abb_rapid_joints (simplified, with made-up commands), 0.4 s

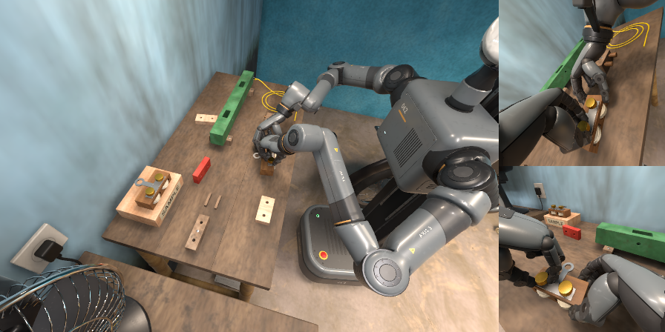R joints 35 61 -43 128 53 -59 81, 529 -55 29, -14 56 -82, 99 2 -15, 43, tips 17 17 123, 26 76 125, 6 77 125, -14 43 56. L joints 49 49 -45 124 58 -75 27, 520 22 57, -1 1 -100, -68 73 1, 16, tips 17 -30 123, 25 -63 125, 6 -62 125, -13 -40 64. Torso joints 551. Base. Camera 608 555 674, -1 -62 -78, -100 -6 6
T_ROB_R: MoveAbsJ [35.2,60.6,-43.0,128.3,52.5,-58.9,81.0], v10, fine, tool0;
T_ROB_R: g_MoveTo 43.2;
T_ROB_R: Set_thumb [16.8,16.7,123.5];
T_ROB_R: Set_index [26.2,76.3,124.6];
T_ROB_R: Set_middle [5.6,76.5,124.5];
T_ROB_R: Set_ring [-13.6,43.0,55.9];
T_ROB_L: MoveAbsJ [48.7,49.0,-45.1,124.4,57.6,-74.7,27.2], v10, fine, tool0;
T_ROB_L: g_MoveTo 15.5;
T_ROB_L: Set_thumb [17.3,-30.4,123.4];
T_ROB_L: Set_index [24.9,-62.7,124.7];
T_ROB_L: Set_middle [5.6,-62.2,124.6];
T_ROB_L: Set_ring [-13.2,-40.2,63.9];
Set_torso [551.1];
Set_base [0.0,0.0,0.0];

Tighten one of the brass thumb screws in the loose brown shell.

T_ROB_R: MoveAbsJ [35.2,60.6,-43.0,128.3,52.6,-59.0,81.1], v10, fine, tool0;
T_ROB_R: g_MoveTo 28.3;
T_ROB_R: Set_thumb [20.1,40.9,118.4];
T_ROB_R: Set_index [25.2,65.6,122.7];
T_ROB_R: Set_middle [5.6,63.7,121.4];
T_ROB_R: Set_ring [-13.5,43.1,55.8];
T_ROB_L: MoveAbsJ [54.4,46.7,-41.1,109.7,91.8,-76.7,-26.1], v150, fine, tool0;
T_ROB_L: g_MoveTo 16.1;
T_ROB_L: Set_thumb [17.1,-29.3,123.5];
T_ROB_L: Set_index [24.9,-63.5,124.7];
T_ROB_L: Set_middle [5.6,-63.0,124.5];
T_ROB_L: Set_ring [-13.2,-40.2,64.5];
Set_base [0.1,0.0,0.0];
